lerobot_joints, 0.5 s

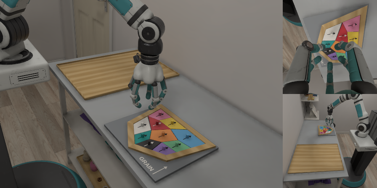R joints 50 26 103 0 51 13, 401 -411 158, 1 0 -100, 44 -90 1, 53, tips 0 -34 146, 33 -11 147, 20 28 147, -20 28 147, -33 -11 146. Torso joints 668. Base. Camera -70 -1023 641, 51 70 -51, 83 -56 6
{"j1.pos": 50.5, "j2.pos": 26.4, "j3.pos": 102.5, "j4.pos": 0.3, "j5.pos": 50.5, "j6.pos": 13.0, "grip.pos": 33, "thumb_x.pos": 0.0, "thumb_y.pos": -34.2, "thumb_z.pos": 146.4, "index_x.pos": 32.9, "index_y.pos": -11.0, "index_z.pos": 146.8, "middle_x.pos": 20.1, "middle_y.pos": 28.1, "middle_z.pos": 146.9, "ring_x.pos": -19.9, "ring_y.pos": 28.0, "ring_z.pos": 146.9, "little_x.pos": -32.5, "little_y.pos": -10.5, "little_z.pos": 146.4, "t1.pos": 667.6, "forward.pos": 0.0, "left.pos": 0.0, "turn_left.pos": 0.0}

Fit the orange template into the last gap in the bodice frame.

{"j1.pos": 51.4, "j2.pos": 14.4, "j3.pos": 119.2, "j4.pos": 0.3, "j5.pos": 46.2, "j6.pos": 12.0, "grip.pos": 34, "thumb_x.pos": 0.0, "thumb_y.pos": -34.4, "thumb_z.pos": 147.1, "index_x.pos": 33.2, "index_y.pos": -11.2, "index_z.pos": 146.8, "middle_x.pos": 20.2, "middle_y.pos": 28.5, "middle_z.pos": 146.9, "ring_x.pos": -20.0, "ring_y.pos": 28.3, "ring_z.pos": 146.9, "little_x.pos": -32.8, "little_y.pos": -10.5, "little_z.pos": 147.0, "t1.pos": 667.6, "forward.pos": -0.1, "left.pos": -0.1, "turn_left.pos": 0.0}
